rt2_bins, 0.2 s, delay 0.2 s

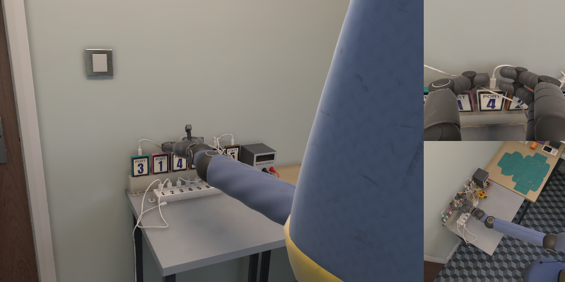R 1038 -465 164, 90 -41 -18, -41 -91 0, 17, tips 0 -20 158, 15 19 160, -15 19 160. Base. Camera 47 349 602, 67 -67 -31, -69 -72 4

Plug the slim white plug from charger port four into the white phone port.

0 128 129 129 128 128 128 228 128 129 128 128 127 128 128 127 128 128 128 128
